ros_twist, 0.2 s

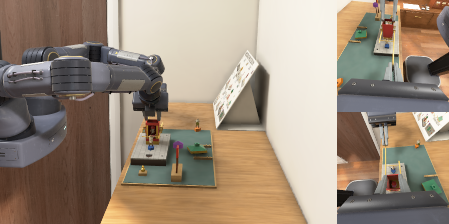R 489 26 123, 0 70 -71, 100 0 0, 31. L 463 211 91, -1 -75 -66, -100 2 0, 4. Base. Camera 627 -1510 550, -5 96 -26, 100 6 1

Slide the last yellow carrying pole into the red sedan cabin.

right_twist: {linear: {x: 0.000, y: 0.000, z: 0.000}, angular: {x: 0.00, y: 0.00, z: 0.00}}
right_gripper: {position: 0.031}
left_twist: {linear: {x: 0.000, y: -0.019, z: -0.005}, angular: {x: 0.00, y: 0.00, z: 0.00}}
left_gripper: {position: 0.004}
cmd_vel: {linear: {x: 0.000, y: 0.000}, angular: {z: 0.00}}
